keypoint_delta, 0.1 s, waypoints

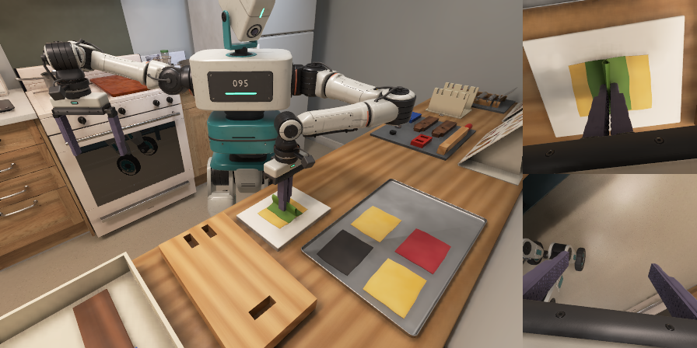R -481 368 698, 0 100 0, -100 0 2, 128. L 64 526 631, 0 100 0, -73 0 -68, 4. Base. Camera 565, -1 55 84, 100 1 0

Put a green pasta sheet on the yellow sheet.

R500501500 L500510500496500497503500503 B500500500
